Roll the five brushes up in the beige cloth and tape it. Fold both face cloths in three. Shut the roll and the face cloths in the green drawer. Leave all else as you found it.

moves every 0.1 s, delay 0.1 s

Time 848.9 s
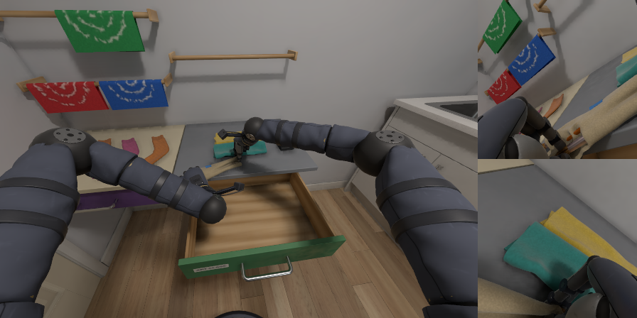C539 R500608388491600498477500597000t514536625i524550626m507549626r490542561l478540555e573548315 L460610355469579553543561434000t515463624i516445626m506456564r490458556l478459551e418545312 E500539

L496500498
L497500498
L497500498
hold
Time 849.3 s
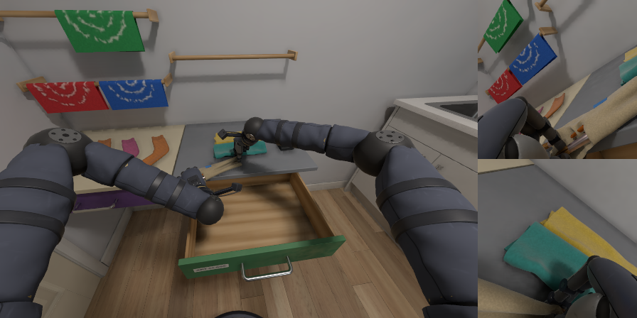C539 R500608388491600498477500597000t514536625i524550626m507549626r490542561l478540555e573548315 L459610354469579553543561434000t515463624i516445626m506455563r490458556l478458551e417545312 E500539

L498500499
hold
hold
hold
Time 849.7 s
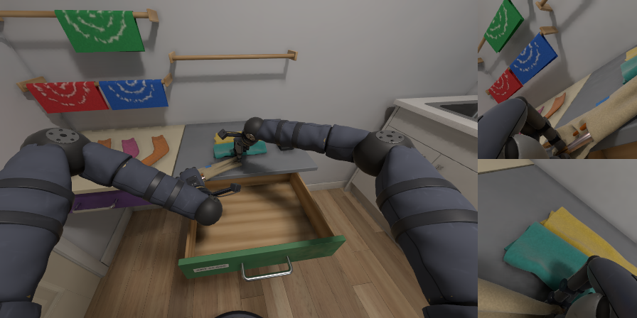C539 R500608388491600498477500597000t514536625i524550626m507549626r490542561l478540555e573548315 L458610354469579553543561434000t515463624i516445626m506455563r490458556l478458551e416545312 E500539

hold
hold
hold
hold
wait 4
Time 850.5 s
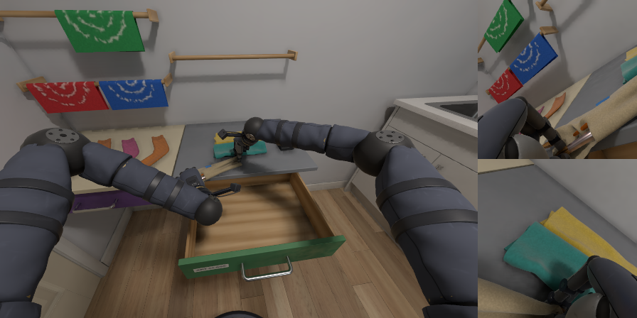C539 R500608388491600498477500597000t514536625i524550626m507549626r490542561l478540555e573548315 L458610354469579553543561434000t515463624i516445626m506455563r490458556l478458551e416545312 E500539

hold
hold
hold
hold
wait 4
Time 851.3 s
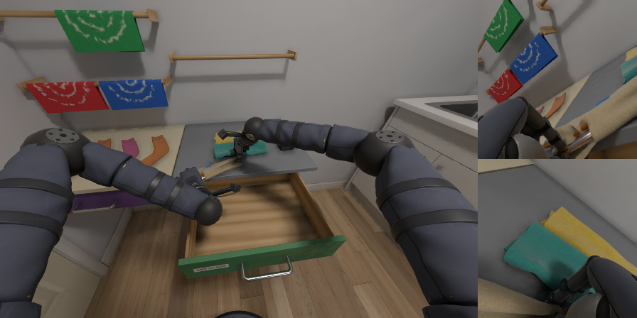C539 R500608388491600498477500597000t514536625i524550626m507549626r490542561l478540555e573548315 L458610354469579553543561434000t515463624i516445626m506455563r490458556l478458551e416545312 E500539

hold
hold
hold
hold
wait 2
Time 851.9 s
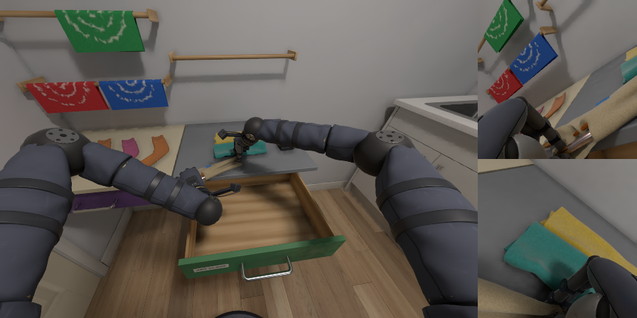C539 R500608388491600498477500597000t514536625i524550626m507549626r490542561l478540555e573548315 L458610354469579553543561434000t515463624i516445626m506455563r490458556l478458551e416545312 E500539

hold
hold
hold
hold
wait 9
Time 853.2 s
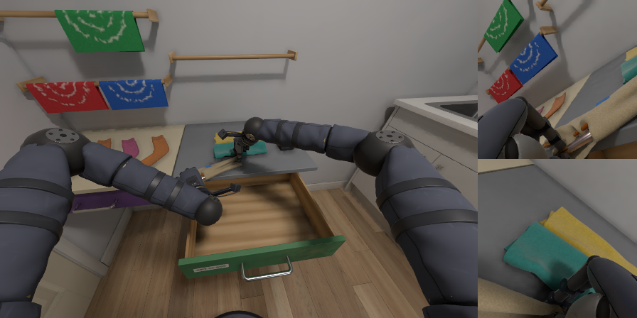C539 R500608388491600498477500597000t514536625i524550626m507549626r490542561l478540555e573548315 L458610354469579553543561434000t515463624i516445626m506455563r490458556l478458551e416545312 E500539

hold
hold
hold
hold
hold
